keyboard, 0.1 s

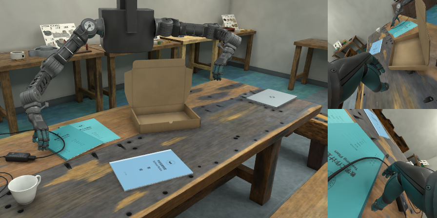R -558 687 1224, -16 97 -20, 74 -1 -68, 90, tips 15 -6 124, 21 100 125, 4 99 125, -12 100 122. L 319 459 1634, -1 100 1, 61 0 79, 34, tips 15 -22 125, 21 -71 126, 4 -71 125, -13 -72 121. Base. Camera 711, 1 38 93, 100 -3 0

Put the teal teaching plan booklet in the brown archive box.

R> f2 s1 x1 L> x1
